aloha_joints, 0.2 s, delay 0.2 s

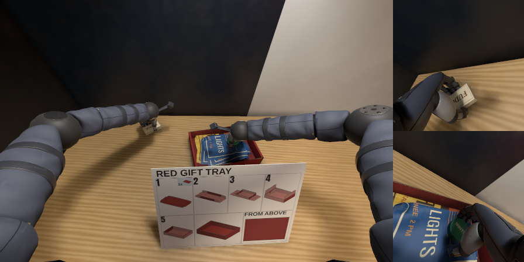R joints 84 32 -119 92 39 -59 104, 597 -174 829, 0 0 -100, 96 -28 0, 69, tips 15 5 125, 21 90 125, 4 89 126, -13 89 121, -27 91 109. L joints 78 22 -112 57 52 -56 93, 702 237 818, 0 0 -100, -82 -57 0, 42, tips 15 -18 124, 21 -73 125, 4 -75 125, -12 -73 122, -27 -71 109. Torso joints 731. Base. Head 0 49. Camera 129 0 1440, 66 0 -75, 0 -100 0
[1.359, 0.391, -1.949, 0.999, 0.906, -0.984, 1.623, 0.43, 0.015, -0.018, 0.124, 0.021, -0.073, 0.125, 0.004, -0.075, 0.125, -0.012, -0.073, 0.122, -0.027, -0.071, 0.109, 1.464, 0.554, -2.080, 1.602, 0.676, -1.032, 1.809, 0.72, 0.015, 0.005, 0.125, 0.021, 0.090, 0.125, 0.004, 0.089, 0.126, -0.013, 0.089, 0.121, -0.027, 0.091, 0.109, 0.731, 0.000, 0.000, 0.000, -0.001, 0.852]

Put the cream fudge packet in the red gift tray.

[1.399, 0.407, -1.968, 1.039, 0.930, -1.001, 1.626, 0.28, 0.015, -0.025, 0.124, 0.021, -0.068, 0.124, 0.004, -0.075, 0.125, -0.013, -0.071, 0.122, -0.027, -0.071, 0.109, 1.475, 0.559, -2.078, 1.613, 0.686, -1.039, 1.803, 0.72, 0.015, 0.005, 0.124, 0.022, 0.090, 0.125, 0.004, 0.089, 0.126, -0.013, 0.089, 0.121, -0.027, 0.091, 0.109, 0.731, 0.000, 0.000, 0.000, -0.001, 0.855]
